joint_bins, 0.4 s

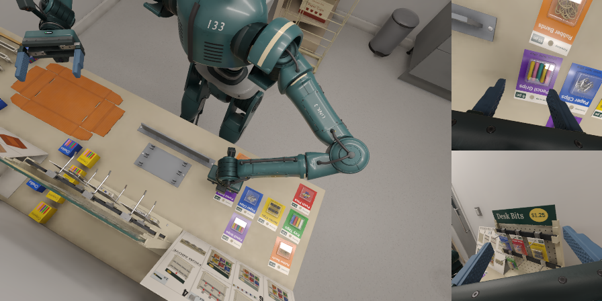R joints 82 76 -82 127 33 -1 -125, 483 -149 411, 65 76 1, 76 -65 1, 110. L joints 73 73 -100 121 74 -71 67, 330 303 61, -5 -2 -100, -27 96 -1, 66. Torso joints 437. Base. Camera 542 391 878, -36 -19 -91, -63 77 9

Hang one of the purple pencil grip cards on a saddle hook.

128 128 128 128 128 128 128 255 124 129 128 112 159 119 104 153 128 128 128 128
